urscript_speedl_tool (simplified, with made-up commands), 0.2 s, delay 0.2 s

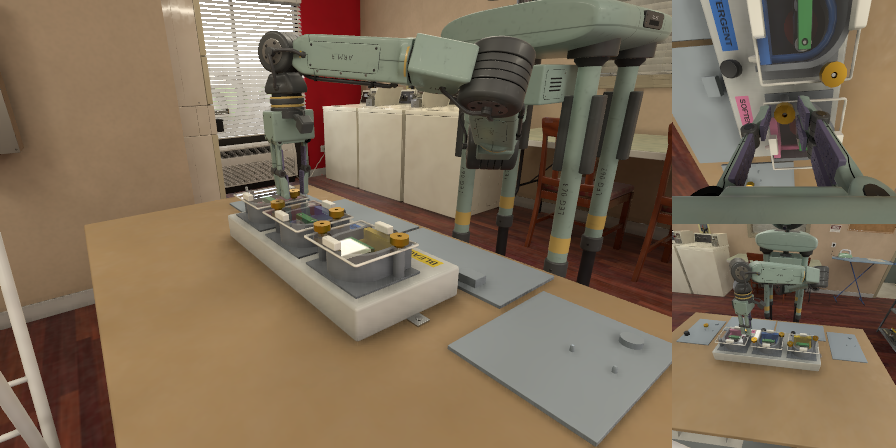R -92 187 744, 0 100 0, -87 0 -50, 33. Base. Camera 309, -1 34 94, 100 3 0

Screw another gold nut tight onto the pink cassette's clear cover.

speedl(in_tool([0.000, 0.000, -0.002, -0.01, 0.01, 0.89]), a=5)
rq_move(219)
set_base([0.000, 0.000, 0.00])
